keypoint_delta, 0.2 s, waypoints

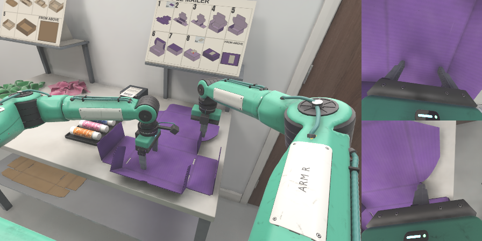R 127 467 613, 1 100 1, 96 -1 -29, 0. L -83 506 502, 1 100 0, -30 0 -96, 90. Base. Camera 521, 4 55 83, 100 -7 0

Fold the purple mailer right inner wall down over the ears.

R494482485501501499501501499 L500512501498500495500500504 B500500500
